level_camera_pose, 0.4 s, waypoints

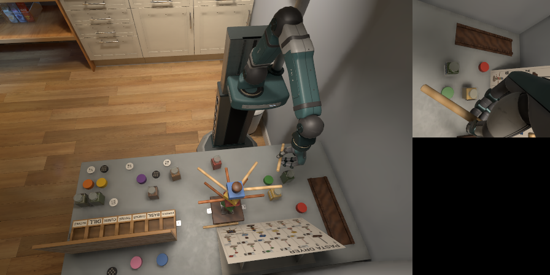R 334 811 387, -49 85 20, 70 52 -50, 6, tips 16 35 125, 22 56 126, 5 56 125. Base. Camera 1115, 3 86 51, 100 -3 0
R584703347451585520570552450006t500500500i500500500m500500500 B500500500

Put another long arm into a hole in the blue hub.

R555688360443579523576561477000t503520493i499486494m500495498
